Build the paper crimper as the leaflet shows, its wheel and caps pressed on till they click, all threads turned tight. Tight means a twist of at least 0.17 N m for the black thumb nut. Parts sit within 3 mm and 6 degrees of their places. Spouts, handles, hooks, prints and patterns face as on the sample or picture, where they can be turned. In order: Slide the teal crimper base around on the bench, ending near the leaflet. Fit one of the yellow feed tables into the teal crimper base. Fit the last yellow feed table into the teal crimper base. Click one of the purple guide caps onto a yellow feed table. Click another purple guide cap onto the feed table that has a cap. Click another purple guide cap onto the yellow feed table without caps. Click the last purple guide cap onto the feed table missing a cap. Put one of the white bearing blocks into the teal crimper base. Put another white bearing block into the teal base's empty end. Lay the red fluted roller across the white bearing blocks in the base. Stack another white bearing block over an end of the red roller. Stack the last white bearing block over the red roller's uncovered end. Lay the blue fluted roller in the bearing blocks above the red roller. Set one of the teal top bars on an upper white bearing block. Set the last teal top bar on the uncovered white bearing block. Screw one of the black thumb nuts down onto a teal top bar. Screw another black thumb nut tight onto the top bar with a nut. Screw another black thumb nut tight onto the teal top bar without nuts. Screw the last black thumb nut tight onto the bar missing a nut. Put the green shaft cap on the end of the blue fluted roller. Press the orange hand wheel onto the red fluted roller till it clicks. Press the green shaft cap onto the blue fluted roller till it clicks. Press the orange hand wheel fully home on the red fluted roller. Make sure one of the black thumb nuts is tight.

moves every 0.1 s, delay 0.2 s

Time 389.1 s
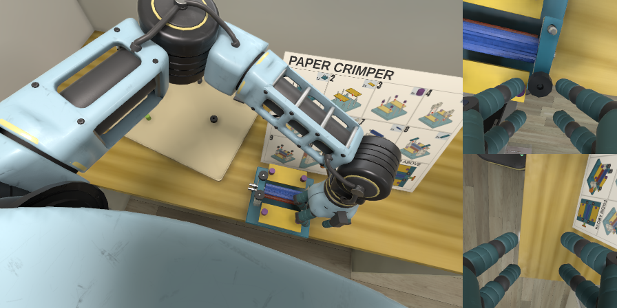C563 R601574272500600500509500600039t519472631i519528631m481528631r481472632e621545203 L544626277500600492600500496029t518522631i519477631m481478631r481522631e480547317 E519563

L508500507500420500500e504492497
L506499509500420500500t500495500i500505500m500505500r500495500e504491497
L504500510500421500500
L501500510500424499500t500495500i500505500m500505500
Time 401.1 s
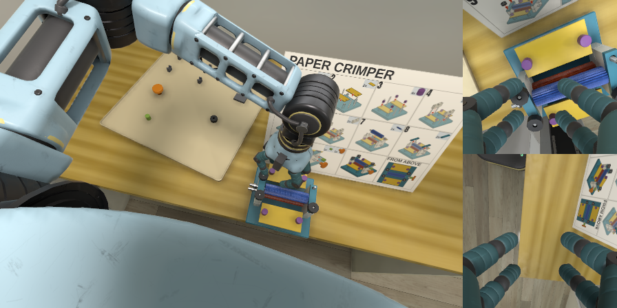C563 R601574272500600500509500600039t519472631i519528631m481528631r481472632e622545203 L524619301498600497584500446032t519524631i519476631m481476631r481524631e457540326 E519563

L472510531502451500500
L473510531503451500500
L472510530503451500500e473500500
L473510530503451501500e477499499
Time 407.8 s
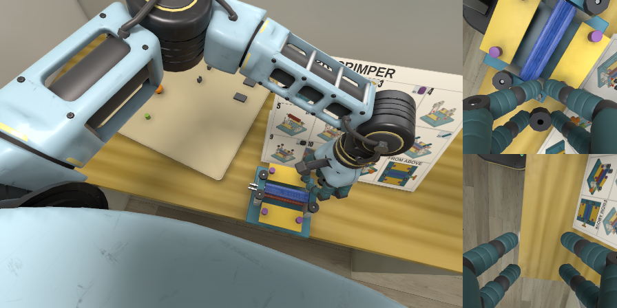C563 R601573272500600500509500600039t519472631i519528631m481528631r481472632e622545204 L545618294492600498475500597001t519511628i519494626m481483630r481518631e479542317 E519563

L495501497501500501500
L491504496
L490507496
L493509498
L496510499
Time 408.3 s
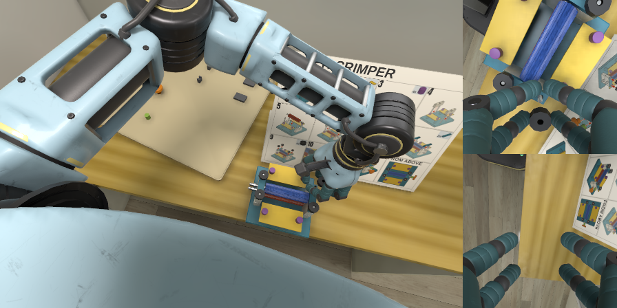C563 R601573272500600500509500600039t519472631i519528631m481528631r481472632e622545204 L545618293492600498475500597001t519511628i519494626m481483630r481518631e479542317 E519563

L498509499
L499508499
L499508499
L499508499
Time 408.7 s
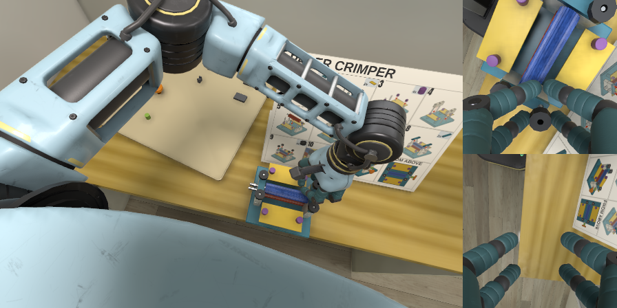C563 R601573272500600500509500600039t519472631i519528631m481528631r481472632e622545204 L543622293491600499476499597001t519511628i519494626m481483630r481518631e479543318 E519563

L498508499
L498506499
hold
L499501499500500500500
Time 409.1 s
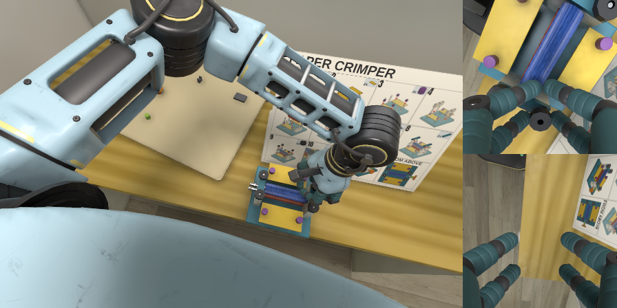C563 R601573272500600500509500600039t519472631i519528631m481528631r481472632e622545204 L543624292491600499476499597001t519511628i519494626m481483630r481518631e479545317 E519563

hold
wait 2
L499501503500523500500t500499500i500502500m500513496r500485495
L499501507500546500500t500498500i500502499m500513495r500484494
L499501510500565500500i500502499m500514495
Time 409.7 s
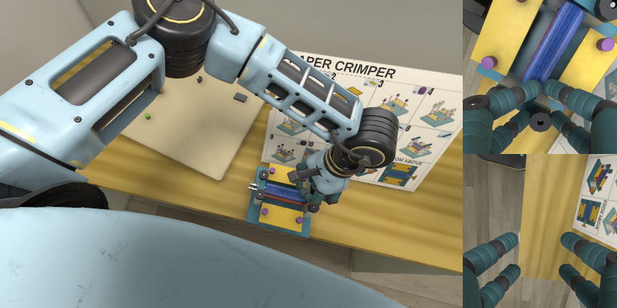C563 R601573272500600500509500600039t519472631i519528631m481528631r481472632e622545203 L543625293491600499475499597001t519511628i519494626m481483630r481518631e479545317 E519563

L501500511500573500500
L503500511500577500500
L506500510500578500500
L508500508501578500500
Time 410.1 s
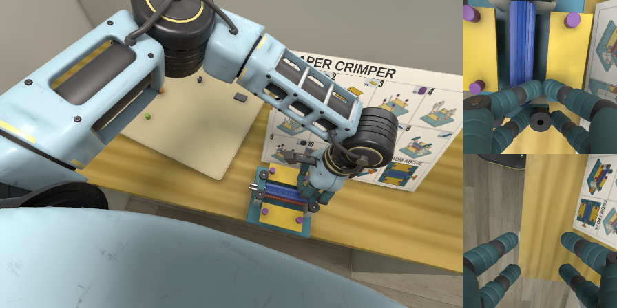C563 R601573272500600500509500600039t519472631i519528631m481528631r481472632e622545204 L543625295492600503529499596000t519509628i519495626m481484630r481518631e479545318 E519563

L509500506501578500500
L510500504501578500500
L511500501500578500500
L511500499500578500500
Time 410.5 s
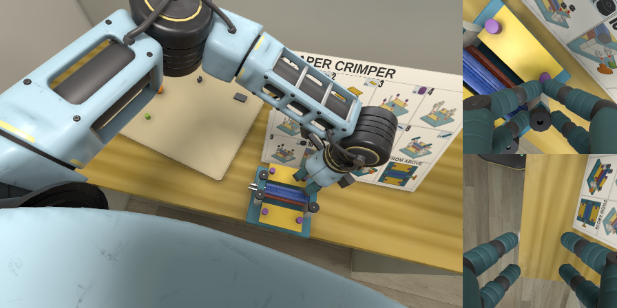C563 R601573272500600500509500600039t519472631i519528631m481528631r481472632e622545203 L545625298497600508590499544000t519509628i519495626m481484630r481518630e479545318 E519563

L511500496500578499500
L510500494500578499500
L508500492500578499500
L506500490500577499500
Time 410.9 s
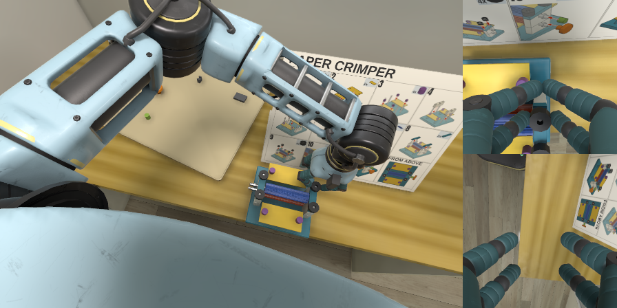C563 R601573272500600500509500600039t519472631i519528631m481528631r481472632e622545203 L549625299504600508593499463000t519509628i519495626m481484630r481518630e478546318 E519563

L504500489500577499500
L502500488500577499500
L500500487500578499500
L497499487500578499500
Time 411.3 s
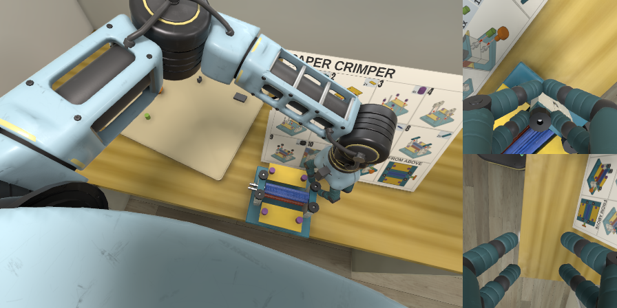C563 R601573272500600500509500600039t519472631i519528631m481528631r481472632e621545204 L552625296509600502536499407000t519509628i519495626m481483630r481518630e478547318 E519563

L495500489500574500500
L495500492500555500500
hold
hold
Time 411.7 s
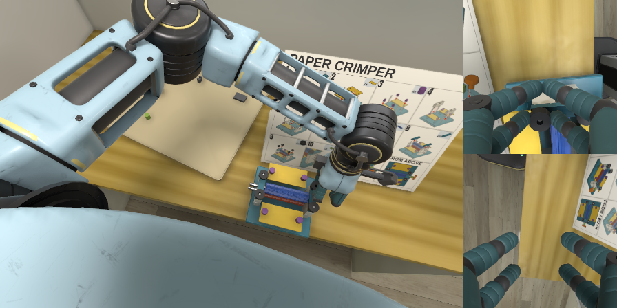C563 R601573272500600500509500600039t519472631i519528631m481528631r481472632e622545204 L552625292508600495457499410000t519509628i519495626m481483630r481518630e478549318 E519563

hold
hold
hold
Lm500513495
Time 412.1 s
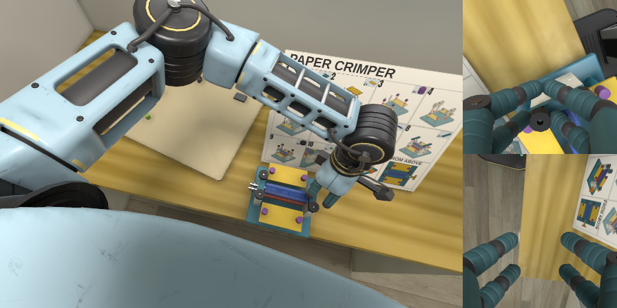C563 R601573272500600500509500600039t519472631i519528631m481528631r481472632e622545204 L551625291506600493434499425000t519509628i519495626m481484630r481518630e478550318 E519563

Lt500503500i500497501m500509496r500489496
Lt500509502i500489503m500501499r500498499
Lt500512503i500484505m500495501r500504501
Lt500510502i500485504m500494501r500505500
Lt500506501m500494501r500504500
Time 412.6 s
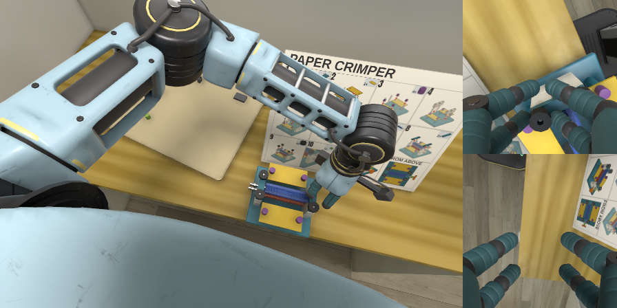C563 R601573272500600500509500600039t519472631i519528631m481528631r481472632e622545204 L551625291506600493434499425009t519515629i519490628m481483630r481519631e478550318 E519563

L499499499500497500500m500497501
L500498502501476500500r500501500
L501497505502453500500e502492500
L501498508502434500500r500499500e501489499
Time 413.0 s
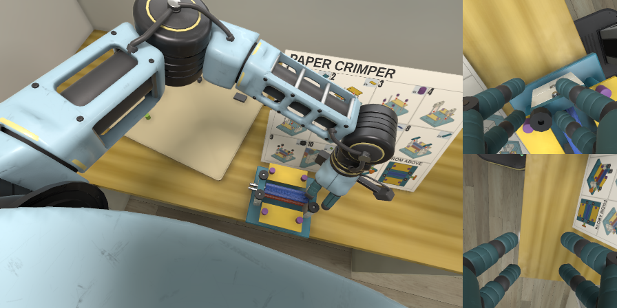C563 R601573272500600500509500600039t519472631i519528631m481528631r481472632e622545204 L551625291506600493435499424028t519522631i519478631m481477631r481523631e478550318 E519563

L500499510501424500500
L498499511501421500500
L496499511500419500500
L494499511500419500500
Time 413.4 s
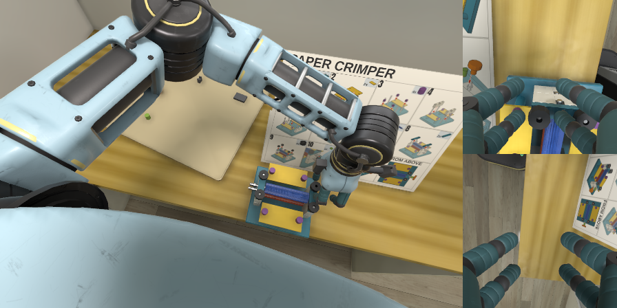C563 R601573272500600500509500600039t519472631i519528631m481528631r481472632e622545204 L552625294508600499496500400029t519523631i519477631m481477631r481523631e478547318 E519563

L492499510501419500500
L490500508501419500500
L489500505501419500500
L487500503501418500500
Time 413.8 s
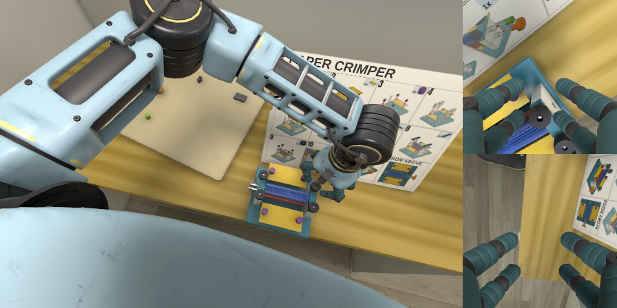C563 R601573272500600500509500600039t519472631i519528631m481528631r481472632e622545204 L551625297505600505573500432029t519523631i519477631m481477631r481522631e479546318 E519563

L487499500501418500500
L487499498501418500500e501497499
L488499495500419500500e503496498
L489499493500419500500e501497499
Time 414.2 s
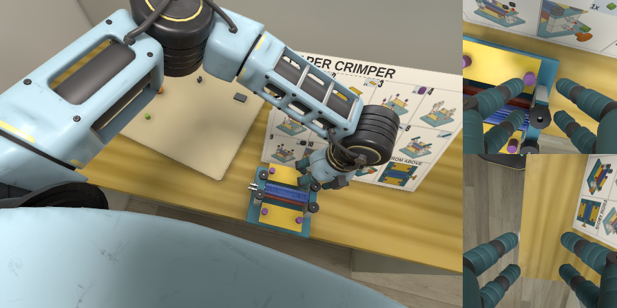C563 R601573272500600500509500600039t519472631i519528631m481528631r481472632e622545204 L547625298499600508599500512029t519523631i519477631m481477631r481522631e479545318 E519563

L490500491500419500500t500496500i500505500m500506499r500496500
L492500489500419500500
L494501489500422501500t500496500r500496500
L496501491500441501500t500496500i500504500m500504500r500496500
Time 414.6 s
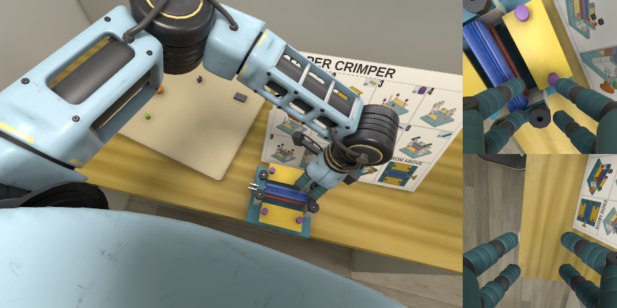C563 R601573272500600500509500600039t519472631i519528631m481528631r481472632e622545204 L544625296493600504556500583025t519521631i519479631m481479631r481521631e479544317 E519563

L498500495500467501500t500499500i500503499m500503499r500497499
L499500500500506500500t500496498i500508497m500508497r500492497
L500500505500540500500t500493497i500512495m500514495r500487495
L501500508500564500500t500493497i500513495m500515494r500485494
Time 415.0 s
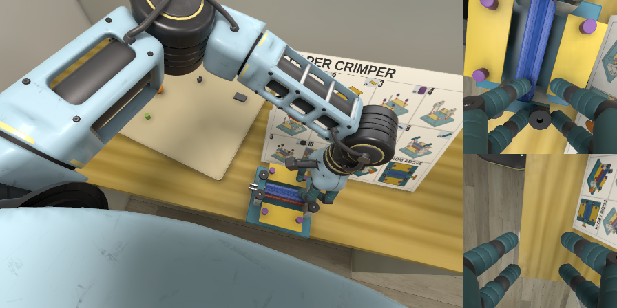C563 R601573272500600500509500600039t519472631i519528631m481528631r481472632e622545204 L543625294491600500500500600017t519517631i519484631m481482631r481518631e479544317 E519563

L504500510500576500500
L506499509500580500500i500504499
L508499507500581499500r500486495
L510499505500582499500
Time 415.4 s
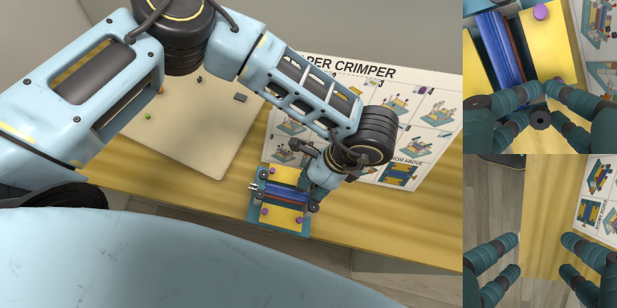C563 R601573272500600500509500600039t519472631i519528631m481528631r481472632e622545204 L544625297493600505559501581000t519510628i519496626m481484630r481517630e479544317 E519563

L511499503500582499500
L511499500500582500500
L511499497500582499500
L510499494500582499500
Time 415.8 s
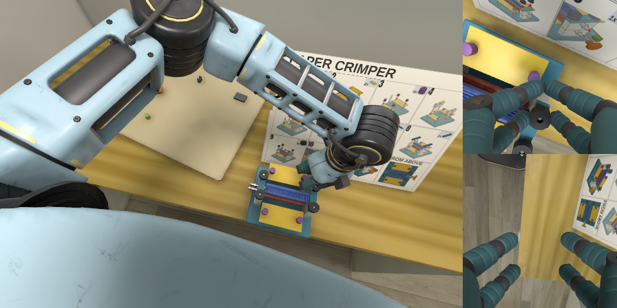C563 R601573272500600500509500600039t519472631i519528631m481528631r481472632e622545203 L547625298499600508600500507000t519510628i519496626m481484630r481517630e479545317 E519563

L509499492500582499500
L507499490500582499500
L505499488500582500500
L502499487500582500500
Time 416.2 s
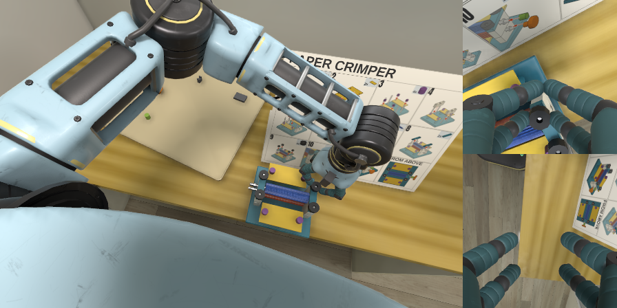C563 R601573272500600500509500600039t519472631i519528631m481528631r481472632e622545203 L551625297506600505569500428000t519510628i519496626m481483630r481517630e479546317 E519563

L500499487500582500500
L497499487499582499500
L495499488499578499500
L495499491499558500500
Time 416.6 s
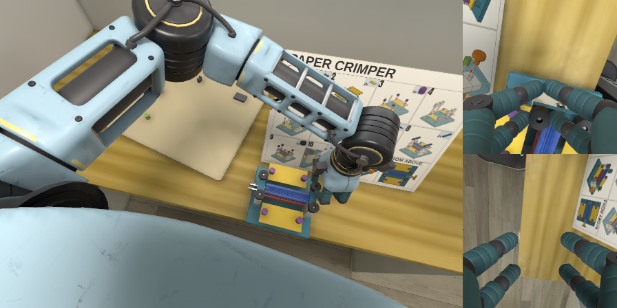C563 R601573272500600500509500600039t519472631i519528631m481528631r481472632e621545203 L552625293508600499489500401000t519510628i519496626m481483630r481517630e478547318 E519563

L496499495500535500500
hold
hold
hold
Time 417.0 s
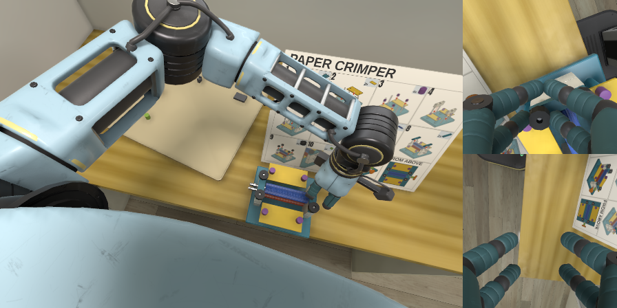C563 R601573272500600500509500600039t519472631i519528631m481528631r481472632e622545203 L551625291506600495437500422000t519510628i519496626m481483630r481517630e478549318 E519563

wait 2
Lt500502501i500496501m500510497r500491497
Lt500508502i500488503m500501499r500499499
Lt500511504i500483505m500495501r500505501
Lt500510503i500485504m500494501r500506501
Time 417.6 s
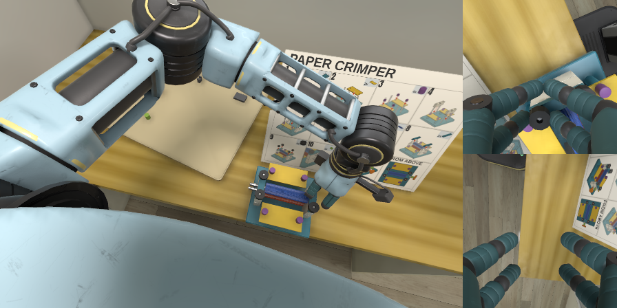C563 R601573272500600500509500600039t519472631i519528631m481528631r481472632e622545203 L551625291506600494433500426001t519511628i519494627m481483630r481517630e478549318 E519563

Lm500494501
Lm500497500
Lm500499500r500501500
L499500500500496500500
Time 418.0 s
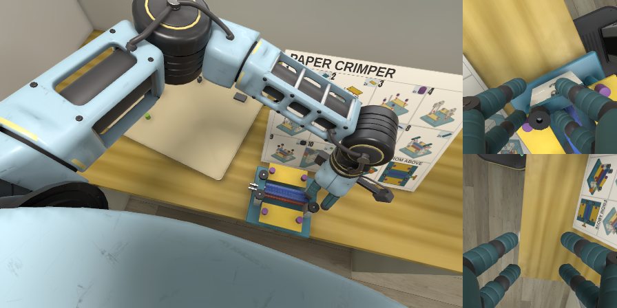C563 R601573272500600500509500600039t519472631i519528631m481528631r481472632e622545204 L551625291506600494433500426027t519522631i519479631m481477631r481522631e478549318 E519563

L501499502500476500500e503496499
L502498505500454500500
L502497508500436500500
L501498510500427500500
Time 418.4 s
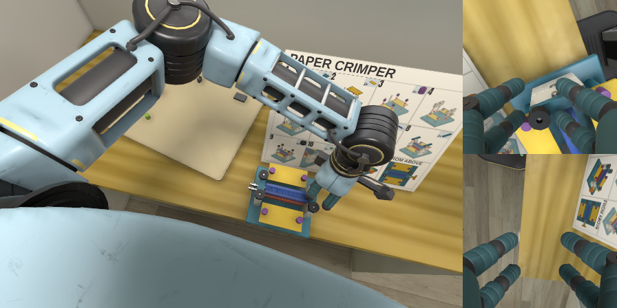C563 R601573272500600500509500600039t519472631i519528631m481528631r481472632e622545204 L551625291506600495442500418028t519523631i519478631m481477631r481523631e478549318 E519563

L499499511501423500500
L497499511501422500500
L495499510501421500500
L493499509501421499500
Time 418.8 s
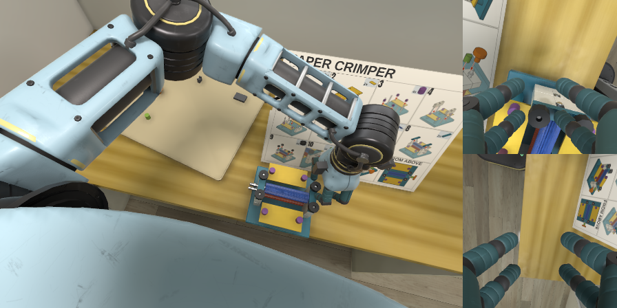C563 R601573272500600500509500600039t519472631i519528631m481528631r481472632e622545204 L552625294508600500504499400028t519523631i519478631m481477631r481523631e478547318 E519563

L491499508501421499500
L489500506501421500500
L488500504500421500500e503496498
L487500501500421500500
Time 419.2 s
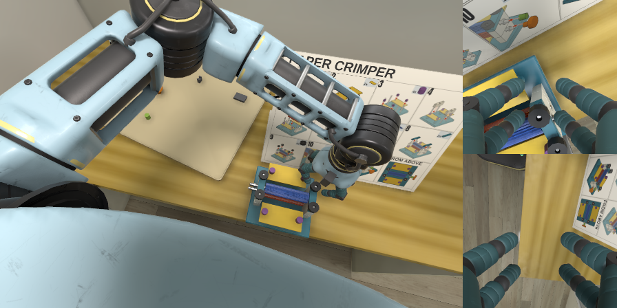C563 R601573272500600500509500600039t519472631i519528631m481528631r481472632e622545204 L550625298505600507583500444028t519523631i519478631m481477631r481523631e479545318 E519563

L487499499501421500500
L487499496501422500500t500494500i500505500m500505500r500495500
L488500494500422500500
L490500492500425500500t500494500i500505500m500505500r500495500
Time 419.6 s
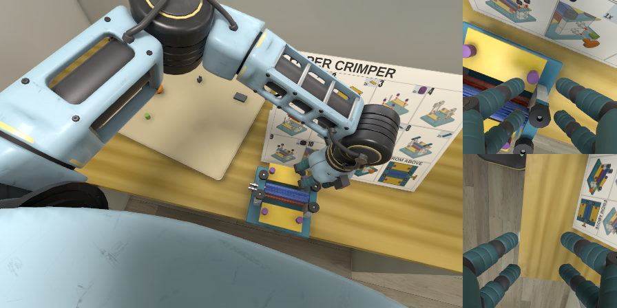C563 R601573272500600500509500600039t519472631i519528631m481528631r481472632e622545204 L546624298498600508597500525028t519522631i519478631m481477631r481523631e479544317 E519563

L493501493500442500500t500498499i500503499m500503499r500497499
L496500496500467501500t500495498i500507498m500507498r500492498
L499500500500506500500t500492496i500512495m500513495r500487495
L502500504500539500500t500491496i500515494m500516494r500483494
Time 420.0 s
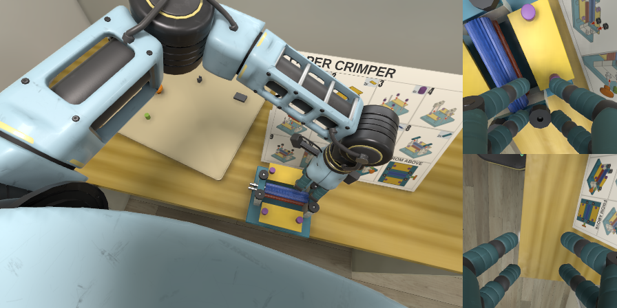C563 R601573272500600500509500600039t519472631i519528631m481528631r481472632e622545204 L544625296493600505555500583017t519516631i519483631m481482631r481519631e479544317 E519563

L505500506500563500500r500484494
L508500506500574500500t500497499i500506498
L510499504500578500500t500507504i500490505m500501501r500499501
L510499502500579500500r500498501
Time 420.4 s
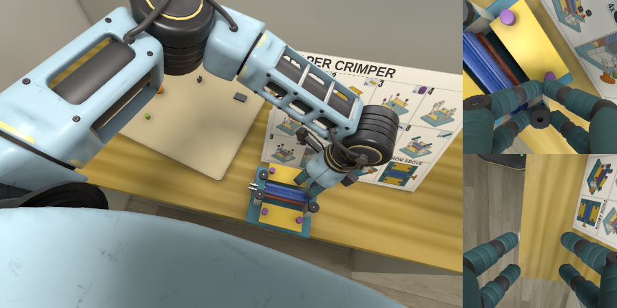C563 R601573272500600500509500600039t519472631i519528631m481528631r481472632e622545204 L545625298495600506581500558000t519508627i519495626m481484630r481517631e479544317 E519563

L510499499500579500500
L510500497500579499500m500503500
L509500494500579499500m500504499r500496499
L508500492500580499500
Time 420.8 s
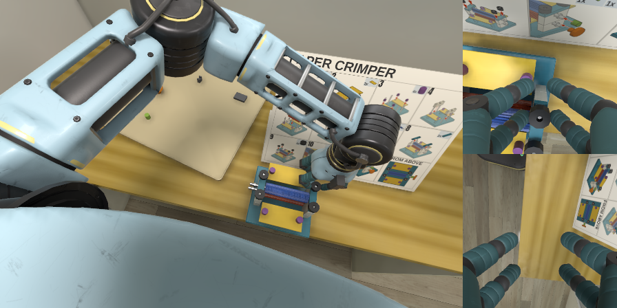C563 R601573272500600500509500600039t519472631i519528631m481528631r481472632e622545204 L548625298501600508598501479012t519515631i519486631m481482632r481518632e479545317 E519563

L506500490500580499500i500499500m500505499r500496498
L504500489500580500500r500496498
L502500488500580500500m500506498r500495498
L500499488500580499500
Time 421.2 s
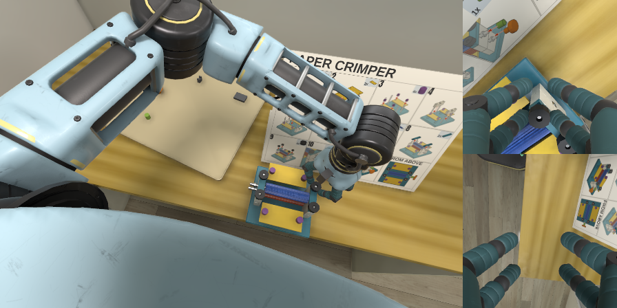C563 R601573272500600500509500600039t519472631i519528631m481528631r481472632e622545204 L551625296507600504549500413014t519515631i519485631m481482632r481517632e479546318 E519563

L497499488499579499500
L495499489499575499500m500507498e499503501
L495500492500556500500r500494498
hold
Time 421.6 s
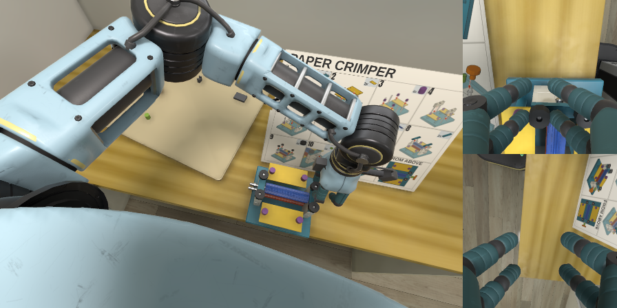C563 R601573272500600500509500600039t519472631i519528631m481528631r481472632e622545204 L552625293508600498477500403014t519515631i519485631m481482632r481517632e478548318 E519563

L498500497500515500500m500508497
Lr500493498
hold
L499499499m500508497
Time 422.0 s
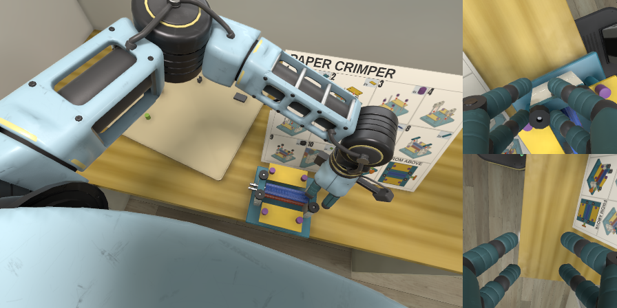C563 R601573272500600500509500600039t519472631i519528631m481528631r481472632e622545203 L551625291506600495434500425014t519515631i519485631m481483632r481517631e478548318 E519563

Lm500509497r500492497
Lt500506500i500494500m500503498r500498498
L499499499500498500500t500508500i500493500m500501498r500500498
L500499500500492500500m500500498r500501498
L501498502500473500500m500499498r500501498
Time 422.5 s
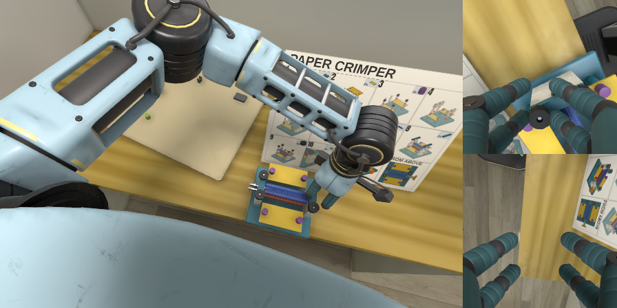C563 R601573272500600500509500600039t519472631i519528631m481528631r481472632e622545203 L551625291506600494433500425019t519518631i519482631m481482631r481518631e478548318 E519563

L502498506500451500500m500499499r500502499
L502498509500433500500m500498500r500503501
L500499511501424500500m500498500r500503502
L498499511501421500500
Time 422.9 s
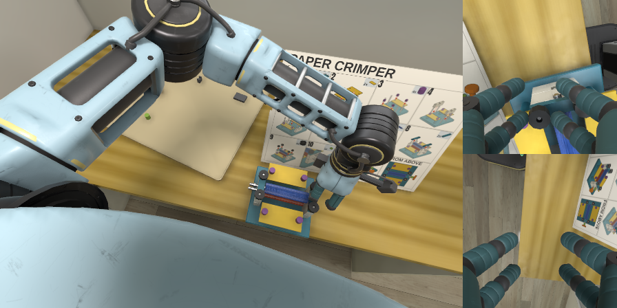C563 R601573272500600500509500600039t519472631i519528631m481528631r481472632e622545204 L552625292507600496459500409029t519523631i519478631m481481630r481519629e478548318 E519563

L496499511501420500500m500498501
L494499510501420499500r500501500
L492499509501420499500
L490500507500420500500
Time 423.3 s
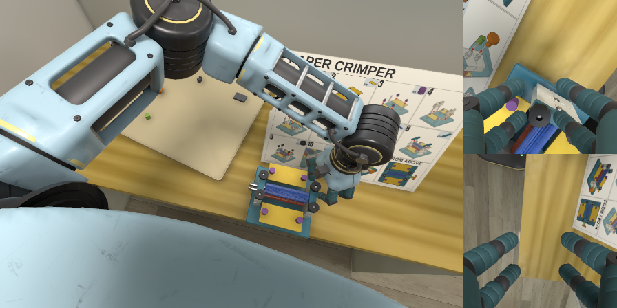C563 R601573272500600500509500600039t519472631i519528631m481528631r481472632e622545204 L552625296507600503540500408029t519523631i519478631m481479630r481522631e479546318 E519563

L489500505500419500500
L487500503500419500500e503496498
L487499500501419500500e503496498
L487499498501420500500e503496498
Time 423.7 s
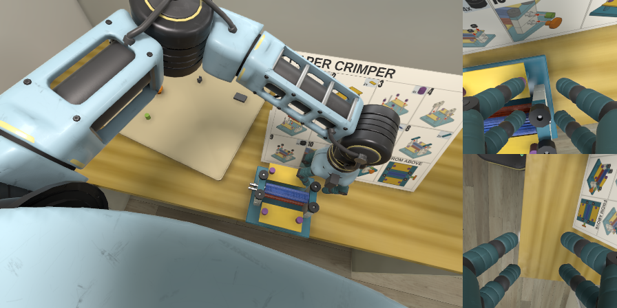C563 R601573272500600500509500600039t519472631i519528631m481528631r481472632e622545204 L549625298502600507595500470029t519523631i519478631m481478631r481523631e479545318 E519563

L488499495501420500500t500494500i500506500m500504500r500495500e503497498
L489500493500420500500
L490500491500423500500t500494500m500504500
L493501493500441500500i500503500m500504500r500496500
